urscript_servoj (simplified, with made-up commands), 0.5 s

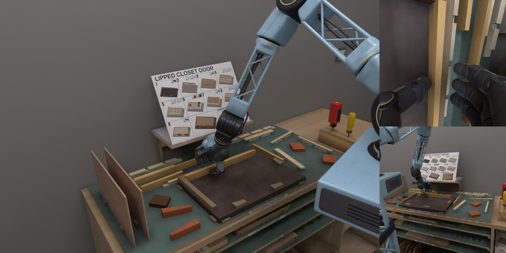R joints 30 59 32 119 45 -36 -53, 733 -64 927, 49 -13 -86, 84 -20 51, 34, tips 0 -31 175, 30 26 178, 0 26 178, -30 25 178. Torso joints 699. Base. Camera -25 807 1610, 64 -65 -40, -72 -69 -5
servoj([0.5322, 1.0211, 0.5613, 2.0738, 0.7843, -0.6228, -0.9195])
rq_move(198)
set_thumb([0.000, -0.031, 0.175])
set_index([0.030, 0.026, 0.178])
set_middle([0.000, 0.026, 0.178])
set_ring([-0.030, 0.025, 0.178])
set_torso([0.699])
set_base([0.000, 0.000, 0.0000])

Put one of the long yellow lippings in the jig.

servoj([0.5533, 0.9503, 0.5670, 2.1051, 0.8255, -0.5266, -0.9463])
rq_move(206)
set_thumb([0.000, -0.028, 0.175])
set_index([0.030, 0.025, 0.178])
set_ring([-0.030, 0.024, 0.178])
